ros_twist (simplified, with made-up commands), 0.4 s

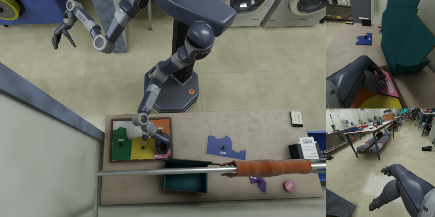R 499 -463 101, 44 55 -71, 78 -62 0, 96, tips 15 -12 123, 21 106 124, 4 106 125, -13 107 122, -28 104 102. L 515 419 32, 46 49 -74, 73 -69 0, 5, tips 15 -30 124, 16 -55 126, 7 -45 64, -10 -42 57, -22 -42 52. Base. Camera 592 498 1133, -22 -22 -95, -71 70 0

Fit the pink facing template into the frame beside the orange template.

right_twist: {linear: {x: 0.000, y: 0.000, z: 0.000}, angular: {x: 0.00, y: 0.00, z: 0.00}}
right_gripper: {position: 0.096}
right_thumb: {thumb_x: 0.000, thumb_y: 0.000, thumb_z: 0.000}
right_index: {index_x: 0.000, index_y: 0.000, index_z: 0.000}
right_middle: {middle_x: 0.000, middle_y: 0.000, middle_z: 0.000}
right_ring: {ring_x: 0.000, ring_y: 0.000, ring_z: 0.000}
right_little: {little_x: 0.000, little_y: 0.000, little_z: 0.000}
left_twist: {linear: {x: 0.001, y: -0.001, z: -0.019}, angular: {x: 0.00, y: 0.00, z: 0.00}}
left_gripper: {position: 0.000}
left_thumb: {thumb_x: 0.000, thumb_y: 0.000, thumb_z: 0.000}
left_index: {index_x: 0.000, index_y: 0.000, index_z: 0.000}
left_middle: {middle_x: 0.000, middle_y: 0.000, middle_z: 0.000}
left_ring: {ring_x: 0.000, ring_y: 0.000, ring_z: 0.000}
left_little: {little_x: 0.000, little_y: 0.000, little_z: 0.000}
cmd_vel: {linear: {x: 0.000, y: 0.000}, angular: {z: 0.000}}
